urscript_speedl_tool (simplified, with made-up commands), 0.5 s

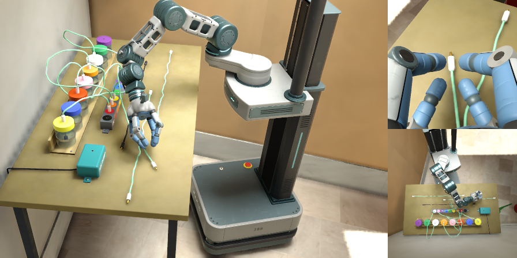R -96 975 1175, 31 61 -73, -81 57 12, 30, tips 0 -24 158, 24 0 157, 0 25 158, -25 0 158. Base. Camera 1049, 4 61 79, 100 -6 0

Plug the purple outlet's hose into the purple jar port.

speedl(in_tool([0.001, -0.002, 0.045, 0.04, -0.03, -0.03]), a=5)
rq_move(207)
set_thumb([0.000, 0.000, 0.000])
set_index([0.000, 0.000, 0.000])
set_middle([0.000, 0.000, 0.000])
set_ring([0.000, 0.000, 0.000])
set_base([0.000, 0.000, 0.000])
